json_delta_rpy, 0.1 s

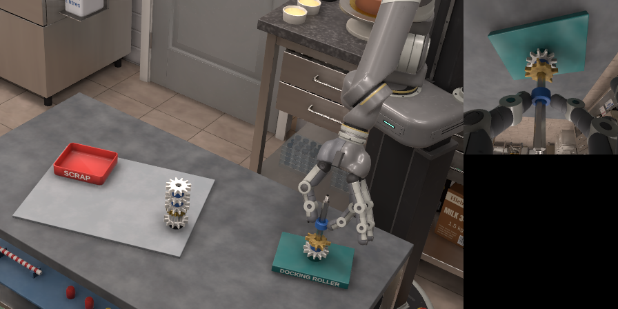R 514 224 131, 44 18 -88, -38 93 0, 23, tips 0 -24 176, 30 99 175, 0 22 178, -30 100 174. Camera 1533 1015 1154, -56 -60 -57, -78 62 10

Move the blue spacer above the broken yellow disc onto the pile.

{"arm": {"position": {"x": 0.1, "y": 0.0, "z": 22.1}, "grip": 0.05, "index": {"index_x": 0.0, "index_y": -2.4, "index_z": 1.0}, "ring": {"ring_x": 0.0, "ring_y": -1.1, "ring_z": 0.5}}}
